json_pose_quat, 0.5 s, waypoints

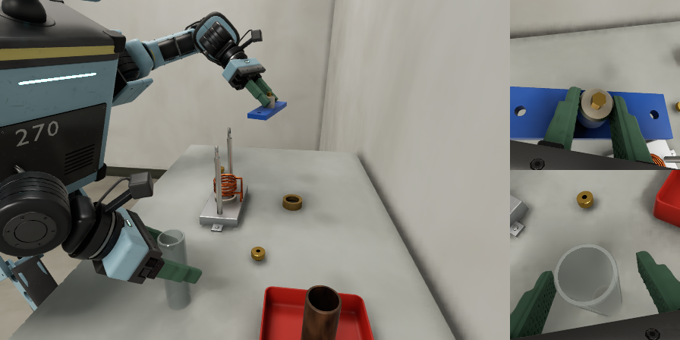R 534 -153 936, 38 62 -68, 85 -53 0, 78. L 529 264 1105, 75 -13 -65, -18 -98 -1, 29. Base. Camera 774 -439 1251, -34 84 -42, 93 37 1
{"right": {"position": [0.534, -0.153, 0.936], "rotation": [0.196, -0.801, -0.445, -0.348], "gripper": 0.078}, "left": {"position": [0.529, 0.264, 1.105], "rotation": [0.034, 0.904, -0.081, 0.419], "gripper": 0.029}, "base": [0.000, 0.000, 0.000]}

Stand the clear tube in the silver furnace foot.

{"right": {"rotation": [0.196, -0.801, -0.445, -0.349], "gripper": 0.041}, "left": {"position": [0.529, 0.264, 1.106], "rotation": [0.034, 0.903, -0.081, 0.420], "gripper": 0.001}, "base": [0.000, 0.000, 0.001]}
